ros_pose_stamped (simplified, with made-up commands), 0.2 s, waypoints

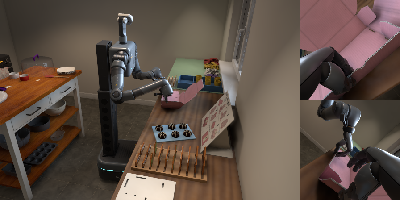R 437 -213 125, 8 40 -92, 1 92 40, 58, tips 17 10 124, 27 85 125, 6 84 124, -13 40 67. L 400 8 50, -13 1 -99, -98 14 13, 0, tips 17 -37 123, 24 -51 124, 6 -50 124, -13 -48 120. Base. Camera 449 -1839 891, -8 90 -44, 99 10 2
right_pose: {position: {x: 0.4372, y: -0.2131, z: 0.1251}, orientation: {x: 0.015, y: 0.978, z: 0.203, w: 0.037}}
right_gripper: {position: 0.0579}
right_thumb: {thumb_x: 0.0173, thumb_y: 0.0098, thumb_z: 0.1236}
right_index: {index_x: 0.0270, index_y: 0.0847, index_z: 0.1246}
right_middle: {middle_x: 0.0056, middle_y: 0.0838, middle_z: 0.1245}
right_ring: {ring_x: -0.0131, ring_y: 0.0402, ring_z: 0.0671}
left_pose: {position: {x: 0.4004, y: 0.0081, z: 0.0503}, orientation: {x: 0.654, y: -0.754, z: -0.048, w: 0.044}}
left_gripper: {position: 0.0000}
left_thumb: {thumb_x: 0.0169, thumb_y: -0.0374, thumb_z: 0.1226}
left_index: {index_x: 0.0239, index_y: -0.0512, index_z: 0.1239}
left_middle: {middle_x: 0.0056, middle_y: -0.0502, middle_z: 0.1236}
left_ring: {ring_x: -0.0127, ring_y: -0.0482, ring_z: 0.1200}
base: {forward: 0.0000, left: 0.0000, turn_left: 0.000}

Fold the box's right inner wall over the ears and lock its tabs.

right_pose: {position: {x: 0.4406, y: -0.2610, z: 0.1240}, orientation: {x: 0.019, y: 0.978, z: 0.203, w: 0.042}}
right_gripper: {position: 0.0555}
right_thumb: {thumb_x: 0.0167, thumb_y: 0.0089, thumb_z: 0.1236}
right_index: {index_x: 0.0265, index_y: 0.0798, index_z: 0.1246}
right_middle: {middle_x: 0.0056, middle_y: 0.0796, middle_z: 0.1245}
right_ring: {ring_x: -0.0131, ring_y: 0.0402, ring_z: 0.0667}
left_pose: {position: {x: 0.3993, y: 0.0079, z: 0.0433}, orientation: {x: 0.652, y: -0.754, z: -0.054, w: 0.049}}
left_gripper: {position: 0.0003}
left_thumb: {thumb_x: 0.0225, thumb_y: -0.0736, thumb_z: 0.1035}
left_index: {index_x: 0.0219, index_y: -0.0282, index_z: 0.1109}
left_middle: {middle_x: 0.0056, middle_y: -0.0418, middle_z: 0.1193}
left_ring: {ring_x: -0.0127, ring_y: -0.0467, ring_z: 0.1195}
